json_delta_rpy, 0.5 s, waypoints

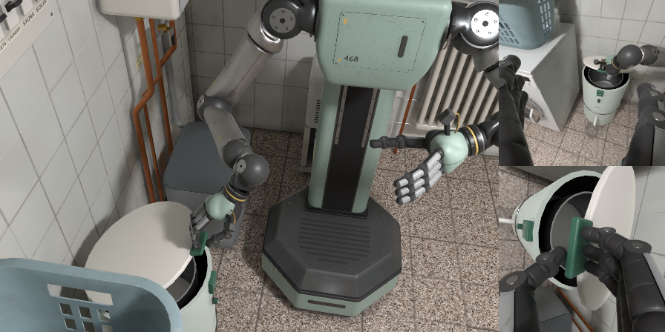R 524 -371 781, 36 -50 -79, 22 -78 59, 18, tips 0 -27 144, 23 8 146, 0 9 146, -23 9 146. L 513 30 1103, 31 -91 -29, -95 -30 -10, 126, tips 0 76 145, 23 -74 147, 0 -74 147, -23 -74 147. Camera 1248 -126 1811, -69 -12 -71, -17 99 0

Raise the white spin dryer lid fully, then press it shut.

{"right": {"position": {"x": -4.8, "y": 43.5, "z": -103.6}, "rotation": {"roll": 5.6, "pitch": 9.8, "yaw": 3.4}, "grip": 0.38, "thumb": {"thumb_x": 0.0, "thumb_y": -9.9, "thumb_z": 1.1}, "index": {"index_x": 0.0, "index_y": 17.6, "index_z": 1.4}, "middle": {"middle_x": 0.0, "middle_y": 23.6, "middle_z": -0.7}, "ring": {"ring_x": 0.0, "ring_y": 21.5, "ring_z": 0.3}}, "left": {"position": {"x": -0.1, "y": 0.8, "z": 0.0}, "rotation": {"roll": 0.0, "pitch": -0.1, "yaw": 0.0}}}
